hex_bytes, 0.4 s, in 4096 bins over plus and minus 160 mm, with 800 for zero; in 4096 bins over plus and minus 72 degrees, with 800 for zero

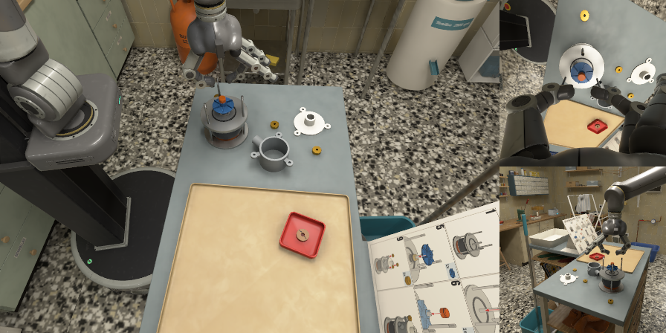R -81 513 565, 0 100 0, 97 0 25, 26, tips 0 -26 158, 30 124 157, 0 24 160, -30 125 157. Camera 1563, -2 85 53, 100 2 0

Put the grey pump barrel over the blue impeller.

8047FB7DF800800800CE78007DD82580080080080082C821800800800
